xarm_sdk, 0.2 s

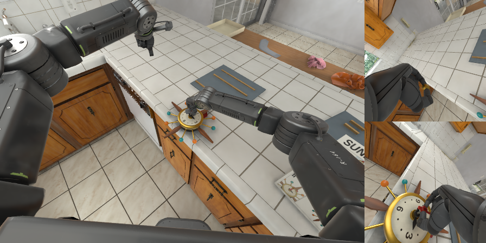R 620 -7 93, 0 0 -100, 89 46 0, 4, tips 15 26 90, 16 49 91, 5 37 55, -8 34 50, -17 32 45. L 704 167 341, 0 0 -100, -95 -31 0, 2, tips 15 -28 90, 15 -49 92, 5 -37 54, -8 -33 49, -17 -32 46. Base. Head 4 53. Camera 130 5 673, 59 4 -80, 6 -100 0
right.set_servo_cartesian([620.4, -6.9, 92.8, -179.9, -0.2, 117.3])
right.set_gripper_position(46)
right.move_thumb(14.6, 25.9, 90.0)
right.move_index(15.5, 49.1, 91.3)
right.move_middle(5.3, 36.7, 54.7)
right.move_ring(-7.9, 33.7, 49.5)
right.move_little(-17.1, 32.4, 45.4)
left.set_servo_cartesian([704.4, 167.1, 341.4, -179.9, -0.1, -72.0])
left.set_gripper_position(21)
left.move_thumb(14.9, -28.3, 89.8)
left.move_index(15.2, -49.1, 91.7)
left.move_middle(5.5, -36.7, 54.3)
left.move_ring(-7.8, -32.9, 49.4)
left.move_little(-17.1, -32.2, 45.6)
base.move(0.0, 0.0, 0.0)
head.move(3.6, 53.4)

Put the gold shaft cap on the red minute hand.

right.set_servo_cartesian([620.1, -8.6, 89.9, -179.9, -0.2, 117.8])
right.set_gripper_position(0)
right.move_thumb(15.7, 32.3, 87.0)
right.move_index(16.7, 42.2, 87.9)
right.move_middle(5.3, 36.7, 54.6)
right.move_ring(-8.0, 33.8, 49.2)
right.move_little(-16.7, 32.1, 45.8)
left.set_servo_cartesian([704.2, 167.2, 341.5, -179.9, 0.0, -71.9])
left.set_gripper_position(0)
left.move_thumb(15.6, -34.4, 87.4)
left.move_index(16.3, -43.0, 88.9)
left.move_middle(5.5, -36.7, 54.0)
left.move_ring(-8.0, -33.1, 48.9)
left.move_little(-16.6, -32.1, 45.9)
base.move(0.0, -0.1, 0.0)
